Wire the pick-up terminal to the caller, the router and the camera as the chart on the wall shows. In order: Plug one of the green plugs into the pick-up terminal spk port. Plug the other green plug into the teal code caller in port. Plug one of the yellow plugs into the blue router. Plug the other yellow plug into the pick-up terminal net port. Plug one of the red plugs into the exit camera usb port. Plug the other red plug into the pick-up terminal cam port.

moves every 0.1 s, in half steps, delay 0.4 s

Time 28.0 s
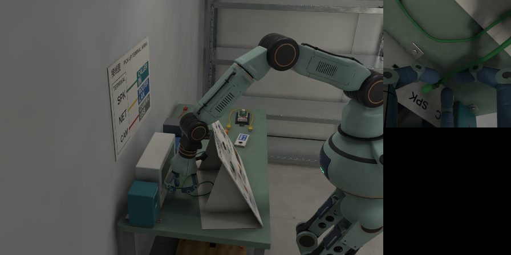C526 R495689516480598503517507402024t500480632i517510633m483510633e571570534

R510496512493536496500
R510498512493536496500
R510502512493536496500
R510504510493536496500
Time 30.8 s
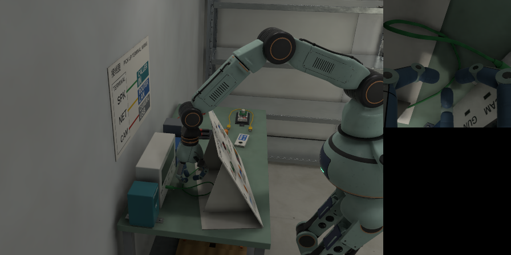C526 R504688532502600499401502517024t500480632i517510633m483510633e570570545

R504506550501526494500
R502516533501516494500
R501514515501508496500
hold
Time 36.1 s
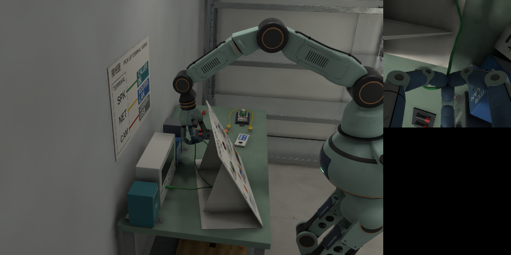C526 R510676576517598497407518532000t500492633i508505633m494504632e572567568

hold
hold
R502496502498492498500
R501494506496484497500
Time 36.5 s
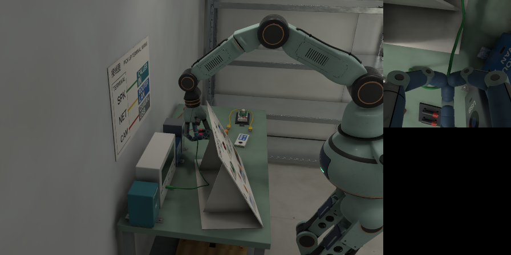C526 R512677582515599498408515536000t500492633i508505633m494504632e573566570

R500492510496482497500
R502490511495480495500
R502490509495478495500
R502494509495478495500
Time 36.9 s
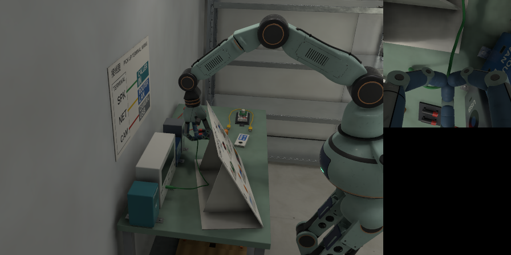C526 R512677583516599498407516532000t500492633i508505633m494504632e573566571

R504500511496480497500
R502504513496480499500
R502508511496478501500
R500514508496480501500
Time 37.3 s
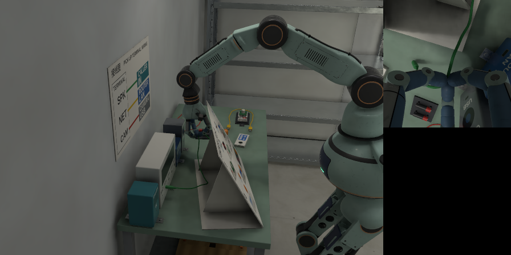C526 R512675585519598497403519516000t500492633i508505633m494504632e572567572

R498528502499488506500
R493542496502496511500
R492550490502502511500
R492556488502506511500
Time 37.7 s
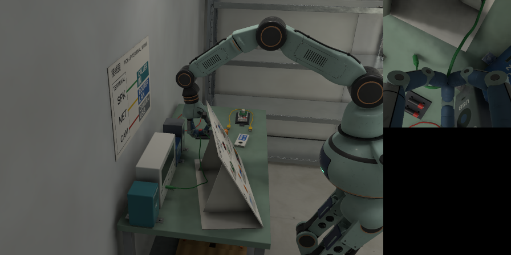C526 R513676587520598497402520500000t500492633i508505633m494504632e572569573

R492552490503508505500
R492546490502508498500
R494540491501508496500
R496534491499506496500i494496495
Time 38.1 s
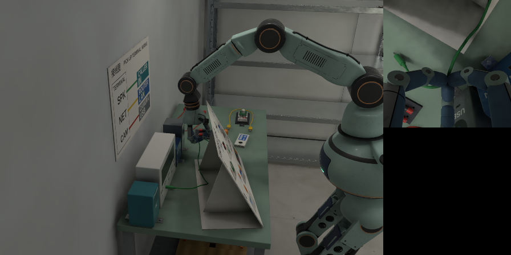C526 R511685586514599498401514498000t500492633i508505633m494504632e570572573

R497518493498504498500t500501497i498498496m501498497
R498506498t500494499i504502498m494502499
Rt500490499i508504499m490505500
Rt500490501i509505501m489506502
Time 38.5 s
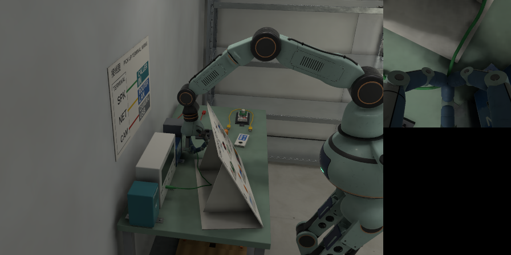C526 R510695584515599498401515504000t500492633i508505633m494504632e567580572

hold
Ri503502501m497502501
Ri501500500m499500500
Rt500501500
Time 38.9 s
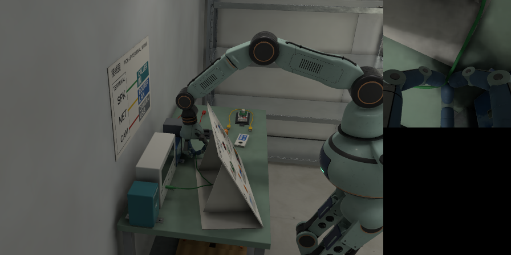C526 R510697584515599497401516505013t500484632i512507632m488507632e567581572

Rt500501500
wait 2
R500476500500506500500t500498500i502501500m498501500
R500454498500514502500
R502454498499524504500i501501500
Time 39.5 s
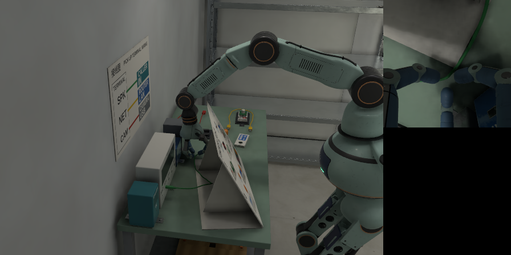C526 R510696584515599497401516505022t500481633i517509633m483509633e567581572

R505470497499532504500
R502482498499538504500
R504490499499538504500
R506498501498536502500
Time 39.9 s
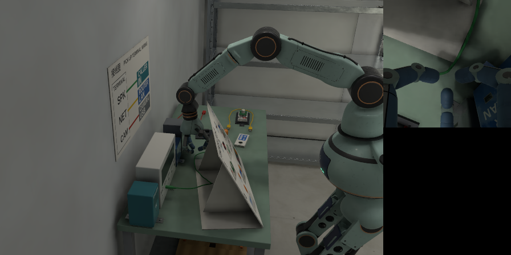C526 R510689583514599496402514515026t500479633i518510633m482510633e569575572

R506500501498536502500
R507504504497536504500
R507506504497536504500
R511508506498536502500
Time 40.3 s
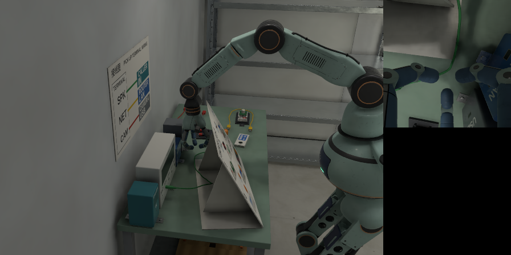C526 R511687583509599492410512542026t500479633i518510633m482510633e571570573

R514506511500538502500
R519506518499536504500
R528506526499536504500
R539500538503536505500
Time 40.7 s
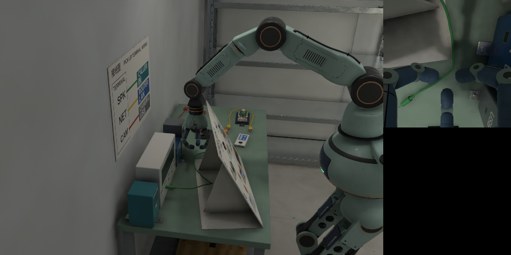C526 R512688584505599488425511565026t500479633i518510633m482510633e573568575

R548492548506536503500
R547486550508536500500
R542482547509536498500
R531480537507536497500
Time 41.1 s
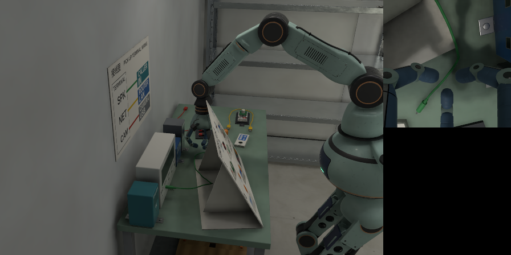C526 R518689589498599489445508583026t500479633i518510633m482510633e576563578

R524480525507534497500
R517480518505536495500
R512480513503536494500
R506482509503536496500
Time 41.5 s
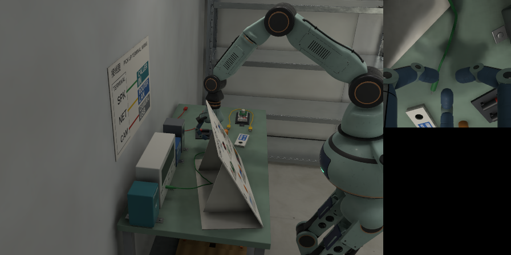C526 R527685599496600495470504595026t500479633i518510633m482510633e582557581

R505484505503536496500
R504484503503536496500
R502484502503536496500
R500488502501536496500
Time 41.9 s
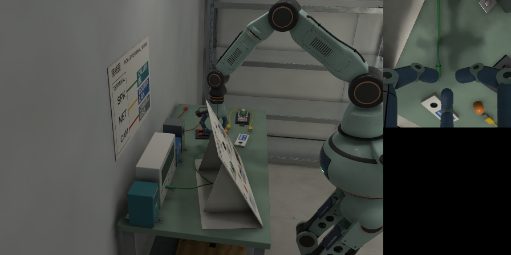C526 R530681603498600499497501600026t500479633i518510633m482510633e584553581

R500490500501536496500
R500492500503536496500
R500494498503538496500
R498500498502536498500
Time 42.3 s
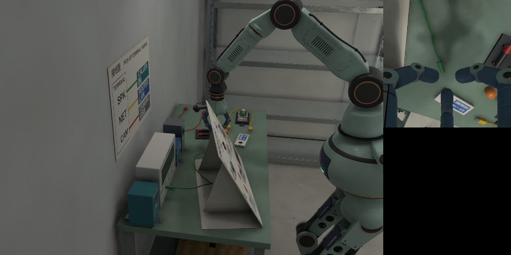C526 R531678603501600500525499597026t500479633i518510633m482510633e585552580

R498508498502532498500
R498518498502524498500
R498524500500516498500
R498516500
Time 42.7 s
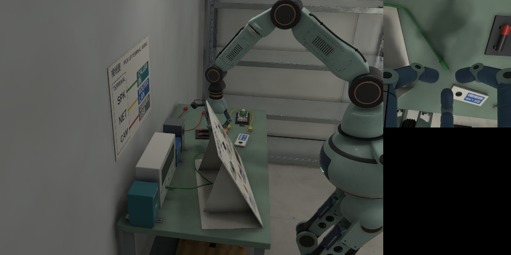C526 R531677603503600502551497586026t500479633i518510633m482510633e585552580

R500506500500502500500
hold
hold
R505518495500492500500
